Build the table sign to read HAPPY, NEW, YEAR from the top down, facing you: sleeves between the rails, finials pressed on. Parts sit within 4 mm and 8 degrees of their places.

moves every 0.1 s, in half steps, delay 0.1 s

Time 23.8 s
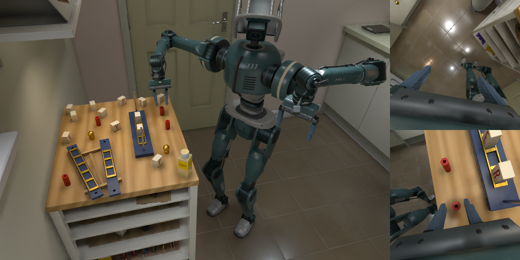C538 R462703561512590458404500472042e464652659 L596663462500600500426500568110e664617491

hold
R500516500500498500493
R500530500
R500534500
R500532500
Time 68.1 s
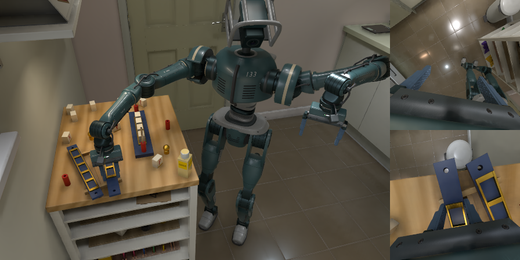C538 R424714445505599487407500463041e450653521 L616663453500600500410500544110e673617500

R500500500500500500490
R500500500500500500490
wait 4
R500482500
R501464504
R502452522
R505448546
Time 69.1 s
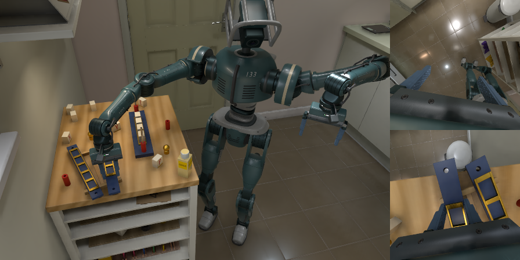C538 R424711445505599487407500463041e449651522 L616663453500600500410500543110e673617500

R508444572500502500500
R512440589500504500500
R514440599
R514442601502504498500
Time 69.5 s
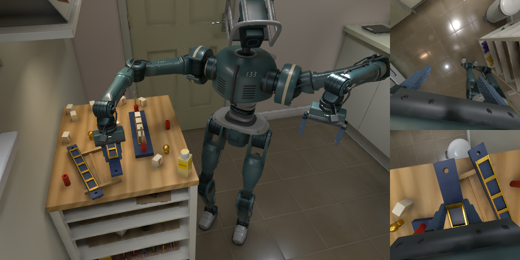C538 R426697462504599486406499465041e434640547 L616663453500600500410500544110e673617500

R514444601502504498500e473474599
R514444601502504500500
R516444601502504500500
R519446596502504500500
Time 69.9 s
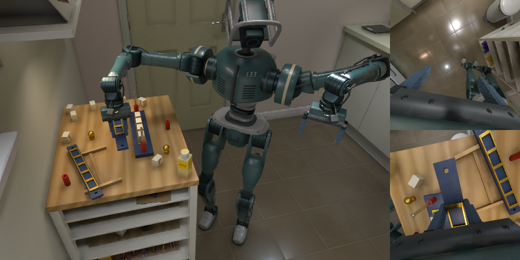C538 R429686481504599486406499467041e430637564 L616663453500600500410500544110e673617500

R531458582502504500500
R542470565502504500500
R549484543
R556494526500502498500
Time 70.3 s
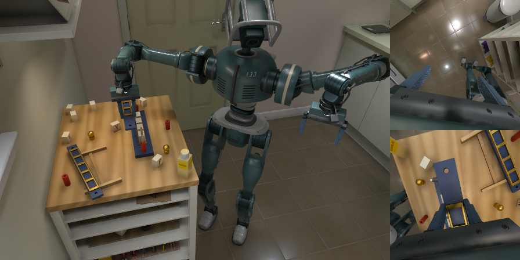C538 R436677499504599486405499470041e429638581 L616663453500600500410500543110e673617500

R561500520
R561504518502502500500
R543508512502502500500
R524510506
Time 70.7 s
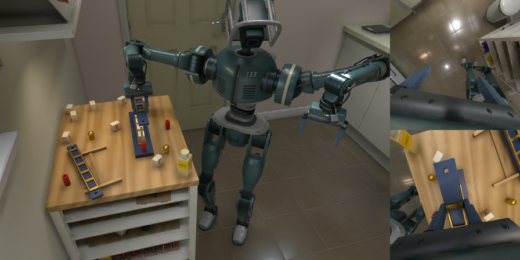C538 R449677504504599486404500472041e429639584 L616663453500600500410500543110e673617500

hold
hold
R500500500
hold
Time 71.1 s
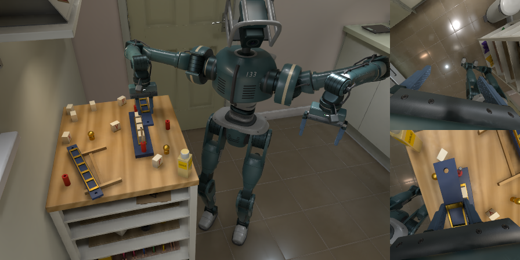C538 R452678505504599486404500472041e429639584 L616663453500600500410500543110e673617500

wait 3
R485502495
R469504490
R467504488
R471506489
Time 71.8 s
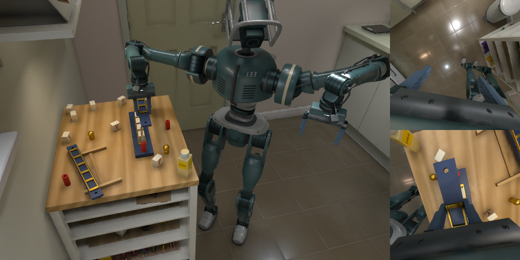C538 R449678504504599486404500472041e429639583 L616663453500600500410500543110e673617500

R483510495
R494514499
R498514500
R500512500
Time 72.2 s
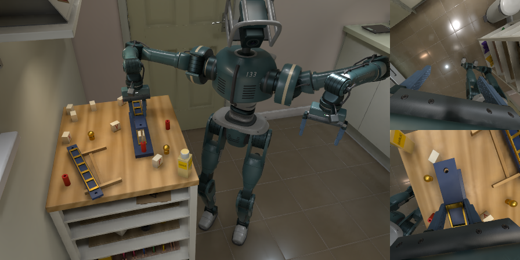C538 R444681502504599486404500472041e429640583 L616663453500600500410500544110e673617500

hold
R500502500
hold
hold
R500516500e501496504
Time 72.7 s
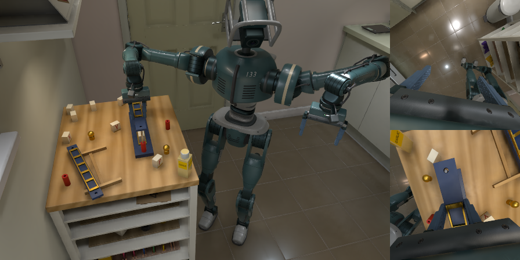C538 R444682502504599486404500472041e429641583 L616663453500600500410500544110e673617500

R500534500
R500554500
R500566500
R500560500
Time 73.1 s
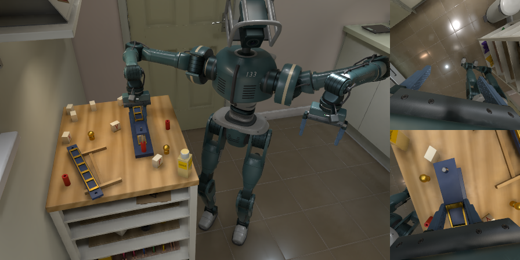C538 R444689502504599486404500472041e429642584 L616663453500600500410500543110e673617500

R500546500
R500532500
R500520500
R500510502
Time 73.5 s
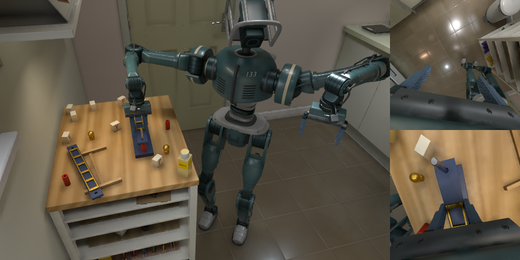C538 R444701502504599486404500472041e429645584 L616663453500600500410500543110e673617500

hold
hold
hold
R500500498500500500514
hold
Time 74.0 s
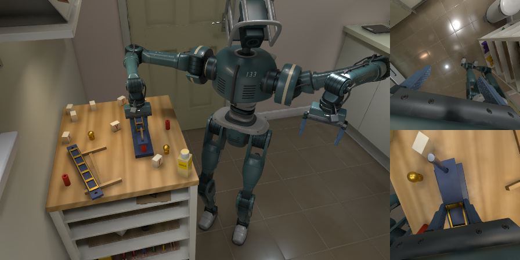C538 R444701503504599486404500472041e429645585 L616663453500600500410500543110e673617500

hold
hold
hold
hold
R500490500500500500505
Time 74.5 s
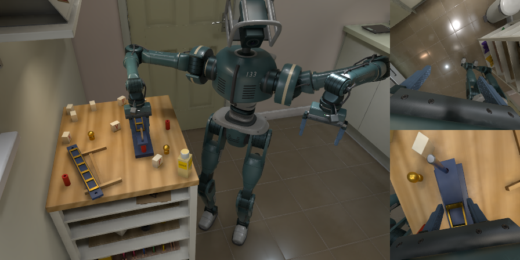C538 R444701502504599486404500472055e429645584 L616663453500600500410500543110e673617500

R500470500
R491460498500496500500
R474462493502490500500
R459472490506484501500
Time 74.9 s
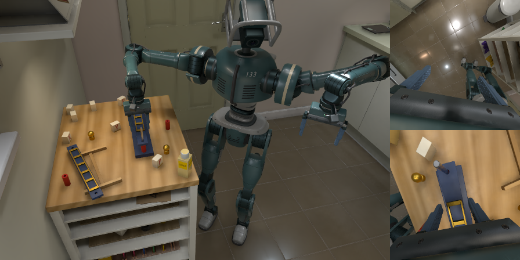C538 R444696502504599486404500471060e429644584 L616663453500600500410500543110e673617500

R447486488509476504500
R431498491509464506500
R412506497512454508500e500490471
R393510503514446509500e501486465
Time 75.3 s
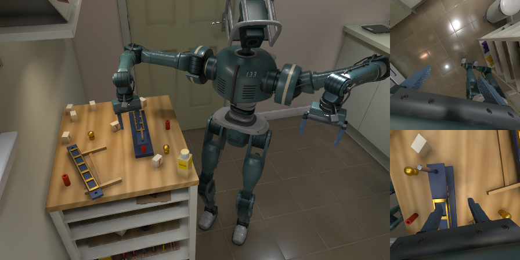C538 R432692500504600493411500453060e428642580 L616664453500600500410500543110e673617500

R381512507515440513500
R377514508513438516500
R375514509512438518500
R375512507510438520500
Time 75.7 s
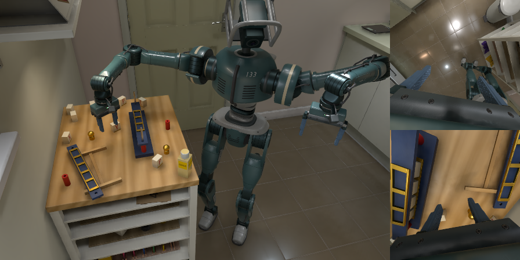C538 R407695501496600504439501421060e429641572 L616663453500600500410500544110e673617500

R373512505508436521500
R373514505504436522500
R372514503502436522500
R384514503500450520500
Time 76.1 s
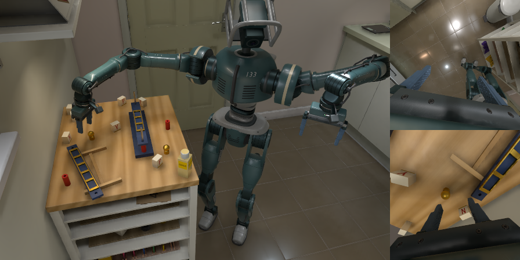C538 R376698503478598503488501401060e429643564 L616663453500600500410500543110e673617500

R402518501498470513500
R431520500499486506500
R463520499501494504500
R485516499
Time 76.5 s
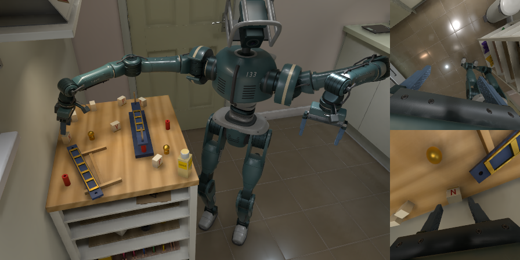C538 R359701504471596499508501400060e431647555 L616663453500600500410500543110e673617500

hold
hold
hold
hold
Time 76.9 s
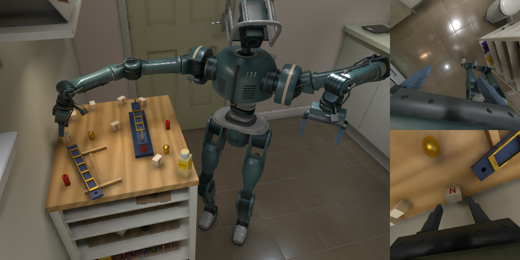C538 R357703504470595499509501400060e432648552 L616663453500600500410500544110e673617500

hold
R500516500500500502493
R500534500498502502500
R500542502
R500538500
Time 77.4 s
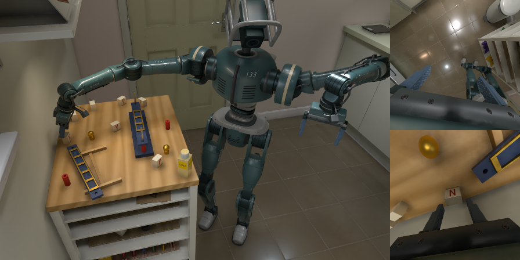C538 R357707504469595498508501400053e431649553 L616663453500600500410500543110e673617500

R500528500
R500516500
R500508500
hold
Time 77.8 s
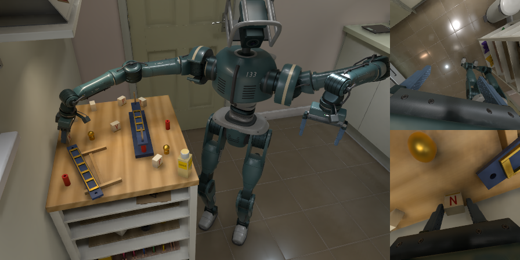C538 R357713504469595498508501400053e431652553 L616663453500600500410500543110e673617500

hold
R502500500500500500460
R500500500500500500460
R500498500500500500460
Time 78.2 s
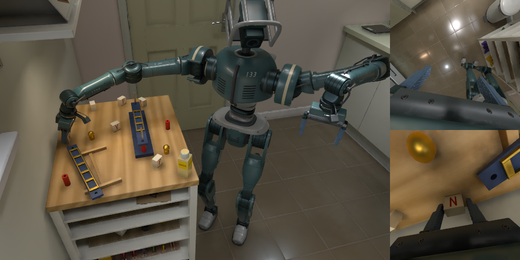C538 R357713504469595498508501400043e431653553 L616663453500600500410500543110e673617500

R500500500500500500460
R500500500
hold
hold
R502480500
